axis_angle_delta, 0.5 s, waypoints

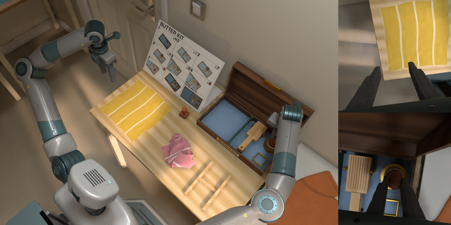R 798 -285 97, 17 0 -98, 0 -100 0, 24. L 456 438 230, 0 0 -100, 0 -100 0, 60. Base. Camera 74 -357 1259, 36 38 -85, 70 -71 -2

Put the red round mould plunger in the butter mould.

right position: -0.1 0.0 -1.1; rotation: 0.71 -0.70 -0.10 0.1; gripper: 0.0
left position: 0.0 0.0 0.0
base: 0.0 0.0 0.0
